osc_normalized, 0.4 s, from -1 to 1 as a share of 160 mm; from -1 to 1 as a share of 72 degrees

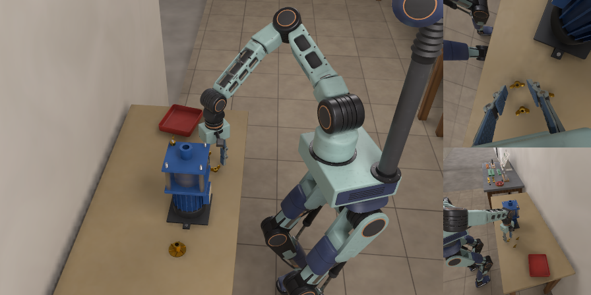R 362 -228 43, -1 0 -100, 97 26 -1, 53. Base. Camera 649 969 1212, -19 -72 -66, -97 25 0

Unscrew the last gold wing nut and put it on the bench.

[0.039, 0.018, 0.612, -0.003, -0.004, -0.320, 0.23, 0.000, 0.000, 0.000]
